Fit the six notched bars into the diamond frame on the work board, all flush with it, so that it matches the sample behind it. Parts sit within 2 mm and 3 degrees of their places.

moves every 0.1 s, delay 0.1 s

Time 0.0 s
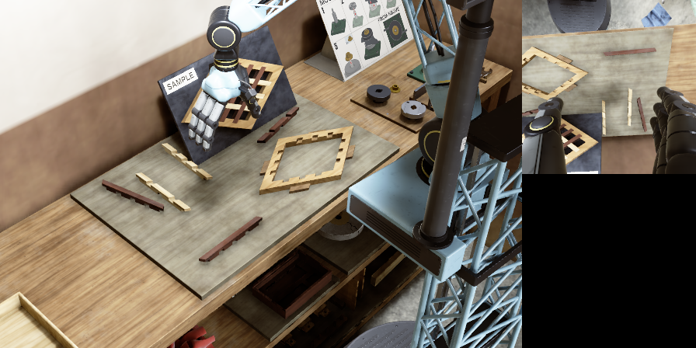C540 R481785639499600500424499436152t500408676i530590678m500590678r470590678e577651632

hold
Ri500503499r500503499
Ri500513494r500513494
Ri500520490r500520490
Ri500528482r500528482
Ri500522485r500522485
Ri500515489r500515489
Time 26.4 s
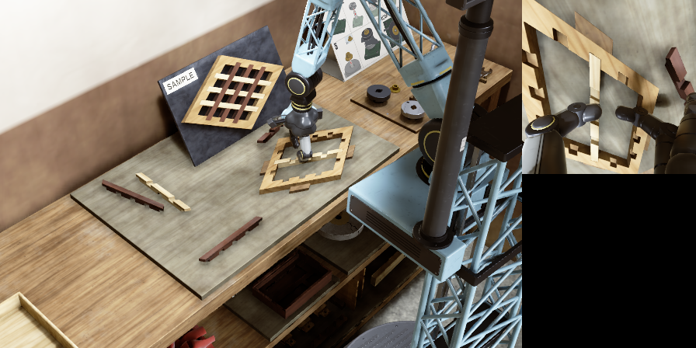C540 R530852696497599510471490595020t500477659i530625657m500520660r470625657e558673661

R518473522500493500500t500502498
R524479530499485500500e542489516
R526489531498478500500t500502498e540496523
R524495531498473499500e536501526
R524498531498471499500e533504525
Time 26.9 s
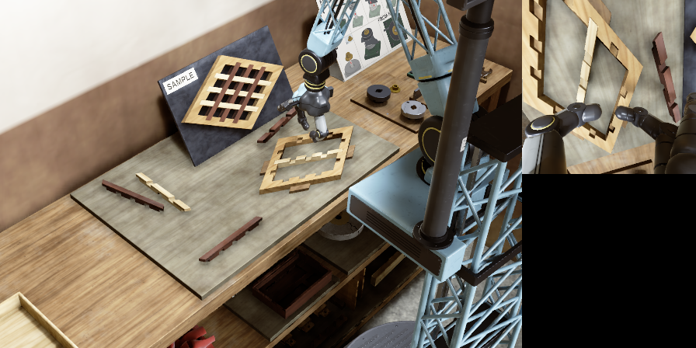C540 R540841708495600508448491585020t500477658i530625657m500520660r470625657e574667665

R524499530498470499500e531506524
R524500529498470499500e533508524
R523500529498470499500e535509525
R524500531498469499500
R526500534498466499500
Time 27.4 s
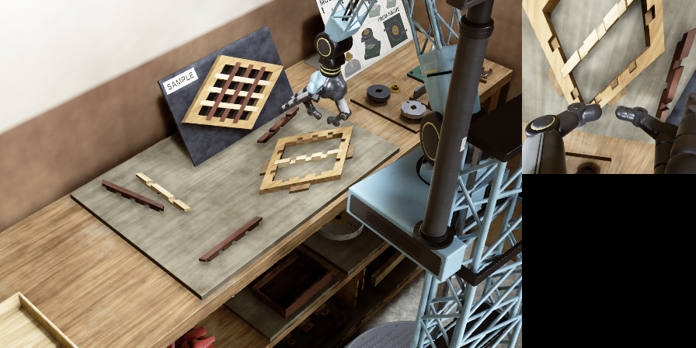C540 R552841723495600502412494546020t500477658i530625657m500520660r470625657e591670678

R527501536498464498500
R526500538499463498500
R520500540499463498500
R511500543500463498500
R499501544500463498500
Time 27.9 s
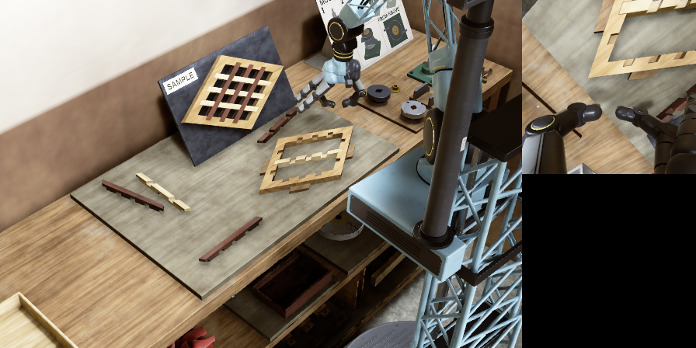C540 R564841743499600497402498483020t500477658i530625657m500520660r470625657e611679690

R484501541500463498500
R472501535501463498500
R463501530502463498500
R459504527502467498500
R458509526501477499500
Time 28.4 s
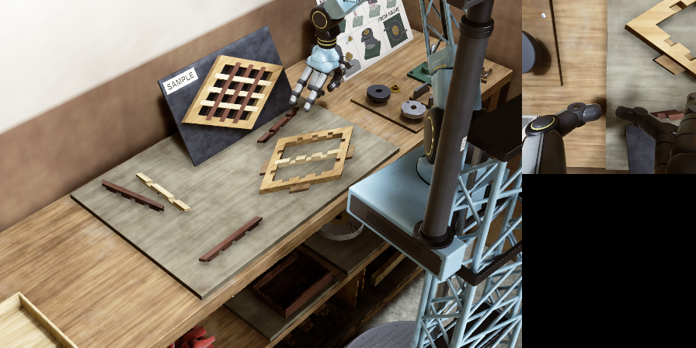C540 R554841760503600498429501430020t500477658i530625657m500520660r470625657e613693702

R466515521501487499500
R480517512
R492515504
hold
hold
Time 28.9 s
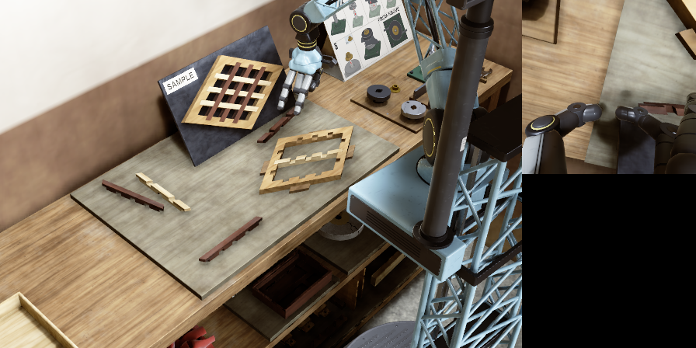C540 R541848769505600500447503415020t500477658i530625657m500520660r470625657e604705709

hold
R501500499
hold
hold
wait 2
R500505501
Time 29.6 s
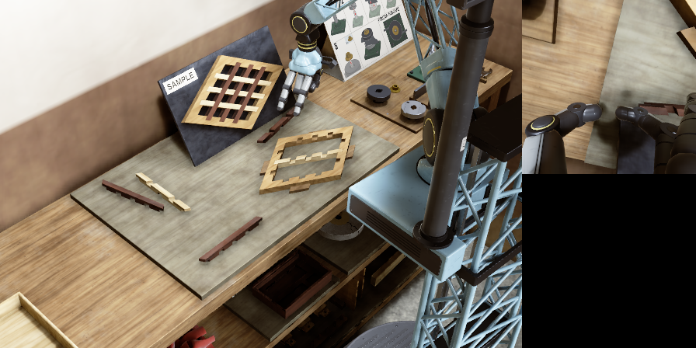C540 R541848769505600501447503415020t500477658i530625657m500520660r470625657e604705709

R500511502
R500516502500499501500
R500516502
R500513501
R501508500
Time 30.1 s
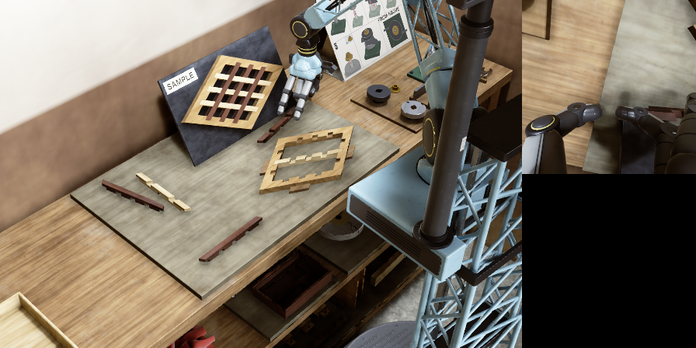C540 R541854770504600500448502415020t500477658i530625657m500520660r470625657e603709711

R505503497
R510500493e510496499
R514499490e513493498
R517500489e512491496
R518500488
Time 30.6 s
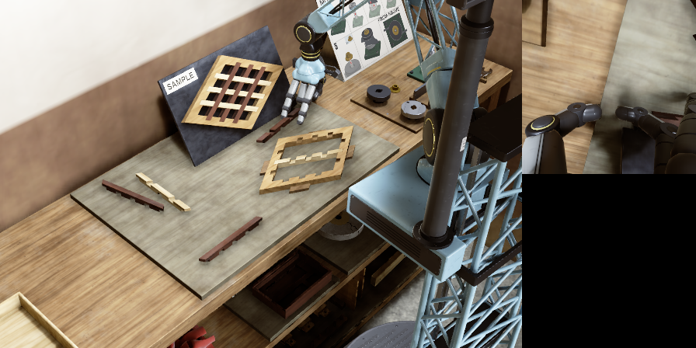C540 R544856767504600501447502415020t500477658i530625657m500520660r470625657e606708711

R518500488
R516499490
R513499491
R505494496
R499490501
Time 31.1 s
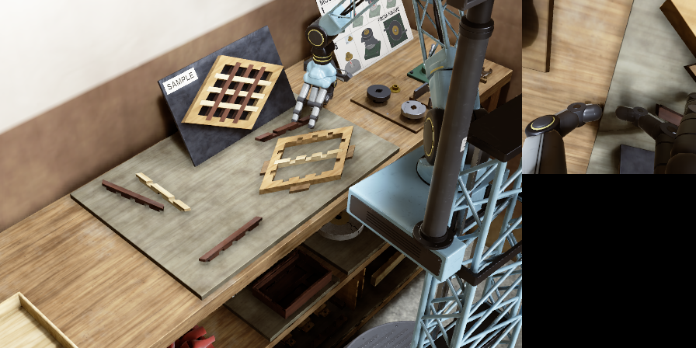C540 R552856762503600501448503415020t500477658i530625657m500520660r470625657e611703708

R497491502
hold
hold
hold
R500492500
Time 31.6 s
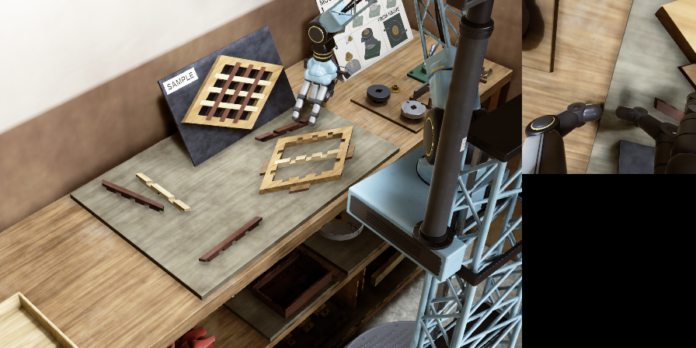C540 R552853762504600501448502415020t500477658i530625657m500520660r470625657e611702708

R499484499
R496475494499496500500
R492473487498491501500
R488477482497481502500
R487487478495473502500
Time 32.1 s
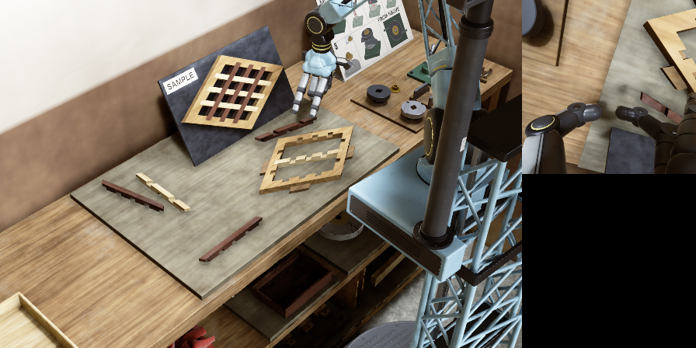C540 R550843759503600500455501411020t500477658i530625657m500520660r470625657e613696704

R485494477494469502500
R484498476493469502500
R483500476494469501500e508514509
R482501477494468501500e503516510
R481502478493468500500
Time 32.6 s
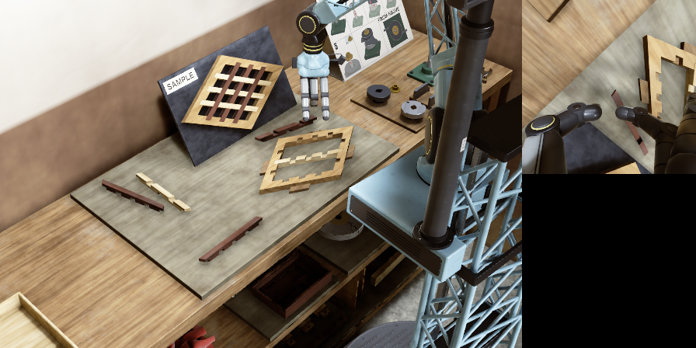C540 R542840746502600492510491401020t500477658i530625657m500520660r470625657e618698706

R480502478493470499500
R478504477495474499500
R475505478496480499500
R478504482498489499500
R482503487
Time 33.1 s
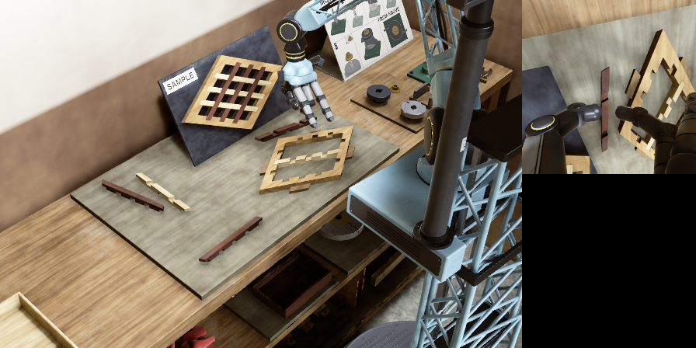C540 R531842735509598485553482417020t500477658i530625657m500520660r470625657e613705710

R491502493
hold
hold
hold
hold
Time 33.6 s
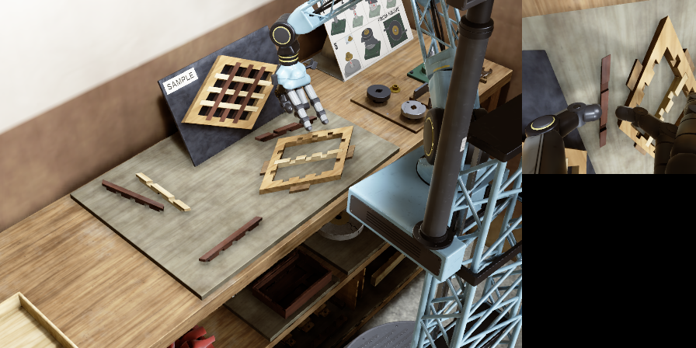C540 R528843733510598485553482417020t500477658i530625657m500520660r470625657e608706710

hold
hold
R500499501
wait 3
R499508499
R499516499
R499523499
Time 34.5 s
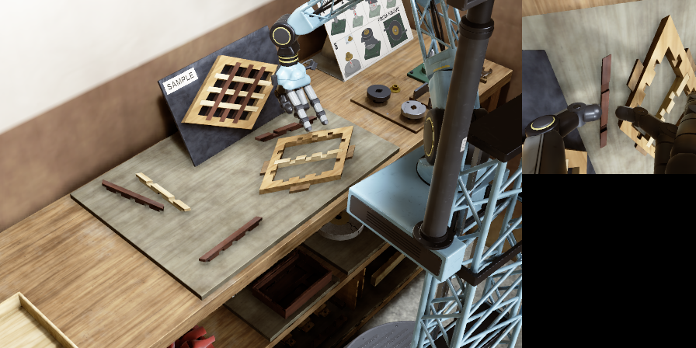C540 R527843733510598485553482417020t500477658i530625657m500520660r470625657e608707710

R500523500
R500518499
R500510500e500507504
R500504500e502503502
Re502501501
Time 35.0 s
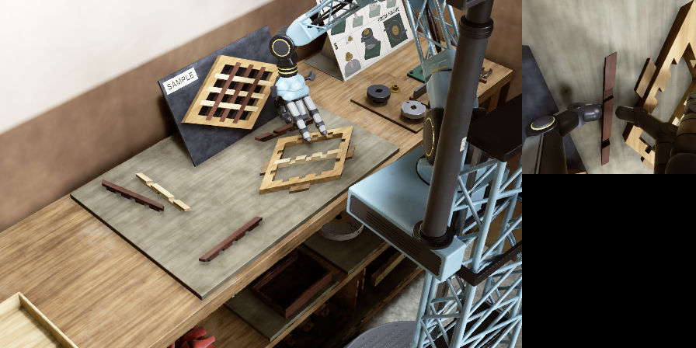C540 R527853733510598485553482417020t500477658i530625657m500520660r470625657e606713713

hold
Rt500502500m500499500
Rt500505500m500495500
hold
Rt500505499m500495500
Rt500504500m500495500
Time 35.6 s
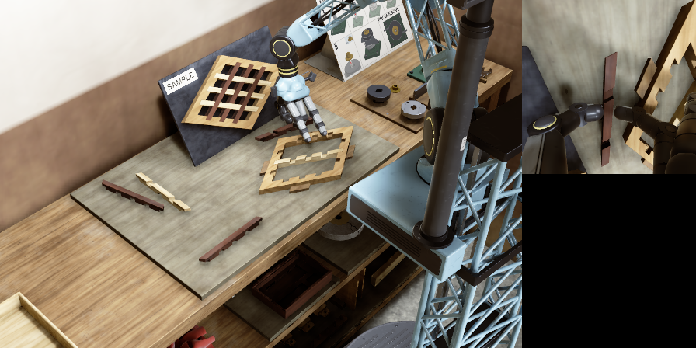C540 R527853732509598485553482417014t500480658i530625657m500517660r470625657e606713713

Rm500495500
Rt500498500m500499500
Rt500501498i500499501m500497498r500498501
Rt500503497i500495505m500494496r500493506
Rt500505497i500493506m500491495r500493506
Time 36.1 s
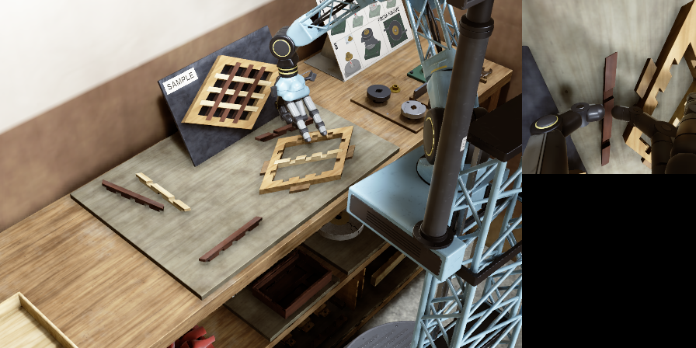C540 R527853733509598485553482417009t500482658i530625657m500514661r470625657e606713713

Ri500492507r500492506
Rt500506497i500490507m500490495r500492506
Ri500493505r500492506
Ri500494504r500492505
Ri500492505r500492505
